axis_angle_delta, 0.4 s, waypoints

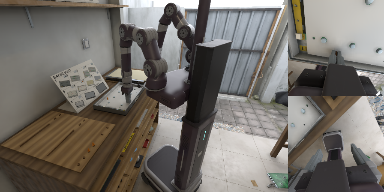R 334 -104 153, 0 0 -100, 0 -100 0, 94. L 336 191 36, 0 1 -100, 51 -86 -1, 7. Base. Camera -484 744 637, 66 -57 -50, -66 -75 -1

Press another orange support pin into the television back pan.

right position: 0.1 0.0 0.0; rotation: -0.23 0.94 -0.25 0.1
left position: 0.0 0.0 -1.0; rotation: -0.79 0.56 -0.25 0.2; gripper: 0.0
base: 0.0 0.0 0.0
